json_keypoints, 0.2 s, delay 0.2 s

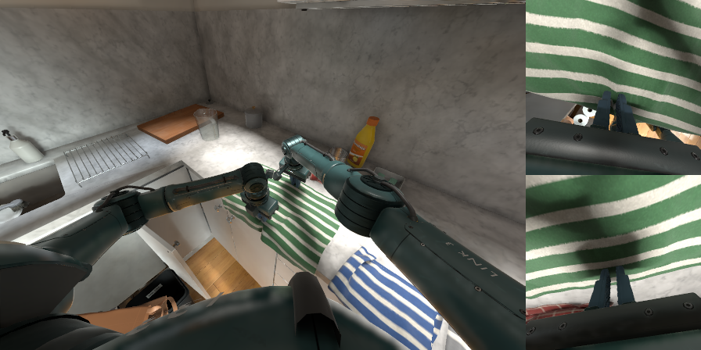R 637 -9 929, 23 -13 -96, 47 88 -1, 11. L 454 90 927, 15 -8 -98, -45 -89 0, 11. Base. Head 12 42. Camera 111 17 1432, 73 15 -67, 21 -98 0
{"right": {"points": [609.2, 7.6, 1044.6, 629.4, -22.3, 929.1, 644.1, 5.3, 928.8]}, "left": {"points": [435.4, 99.8, 1044.9, 447.0, 76.4, 926.8, 460.8, 103.7, 926.7]}, "base": [0.0, 0.0, 0.000], "head": [0.209, 0.734]}

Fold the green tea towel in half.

{"right": {"points": [609.1, 8.4, 1043.9, 630.7, -19.0, 928.3, 642.8, 3.8, 928.1]}, "left": {"points": [435.3, 100.5, 1041.0, 447.7, 79.8, 922.9, 458.6, 101.2, 922.7]}, "base": [0.0, -0.1, 0.000], "head": [0.211, 0.733]}
